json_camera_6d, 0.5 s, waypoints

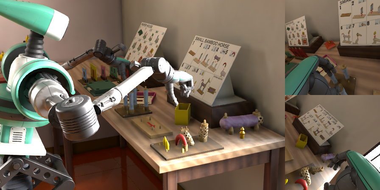R 132 10 1468, 25 82 51, 59 -55 59, 40, tips 15 19 124, 23 74 125, 6 75 125, -10 40 66, -21 39 59. L -58 -67 1948, 36 91 22, -45 37 -81, 32, tips 15 -24 124, 23 -71 125, 6 -70 125, -10 -40 66, -22 -39 59. Base. Camera 635, -3 -96 -28
{"right": {"position": [0.132, 0.010, 1.468], "rotation": [-0.769, -0.157, 0.620, 0.590, -0.546, 0.594], "gripper": 0.040, "thumb": [0.015, 0.019, 0.124], "index": [0.023, 0.074, 0.125], "middle": [0.006, 0.075, 0.125], "ring": [-0.010, 0.040, 0.066], "little": [-0.021, 0.039, 0.059]}, "left": {"position": [-0.058, -0.067, 1.948], "rotation": [0.820, -0.191, -0.540, -0.448, 0.373, -0.812], "gripper": 0.032, "thumb": [0.015, -0.024, 0.124], "index": [0.023, -0.071, 0.125], "middle": [0.006, -0.070, 0.125], "ring": [-0.010, -0.040, 0.066], "little": [-0.022, -0.039, 0.059]}, "base": [0.000, 0.000, 0.000]}

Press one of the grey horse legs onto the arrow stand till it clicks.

{"right": {"position": [0.132, 0.010, 1.468], "rotation": [-0.769, -0.157, 0.620, 0.591, -0.546, 0.594], "gripper": 0.040, "thumb": [0.015, 0.019, 0.124], "index": [0.023, 0.074, 0.125], "middle": [0.006, 0.075, 0.125], "ring": [-0.010, 0.040, 0.066], "little": [-0.021, 0.039, 0.059]}, "left": {"position": [-0.057, -0.037, 1.953], "rotation": [0.822, -0.192, -0.537, -0.450, 0.361, -0.817], "gripper": 0.032, "thumb": [0.015, -0.023, 0.124], "index": [0.023, -0.071, 0.125], "middle": [0.006, -0.070, 0.125], "ring": [-0.010, -0.040, 0.067], "little": [-0.021, -0.040, 0.060]}, "base": [0.000, 0.000, 0.000]}
